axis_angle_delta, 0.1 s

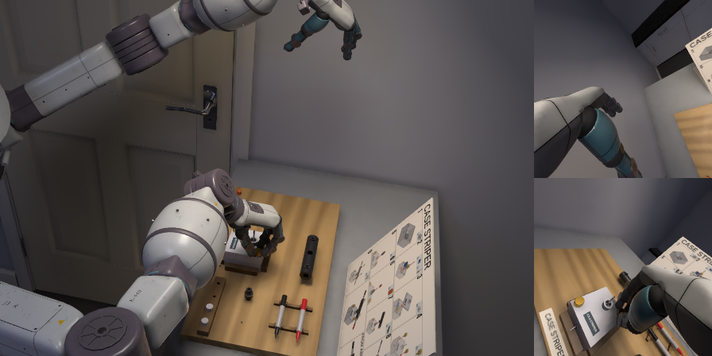R 771 -58 95, 3 2 -100, 98 17 4, 7, tips 19 44 154, 34 71 154, 9 72 155. L 939 194 478, -16 34 -93, -99 -4 15, 119, tips 21 14 152, 30 -130 154, 6 -130 154. Base. Camera 548 -1090 1157, 17 76 -63, 98 -17 6

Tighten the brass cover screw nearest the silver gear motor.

right position: 0.1 0.1 -0.1; rotation: -0.01 0.00 -1.00 24.7; gripper: 0.0; thumb: 0.3 0.9 -0.2; index: -0.1 -0.3 -0.1; middle: 0.0 -0.6 -0.3
left position: 0.1 0.0 -0.1; thumb: 0.0 0.0 0.0
base: 0.0 0.0 0.0
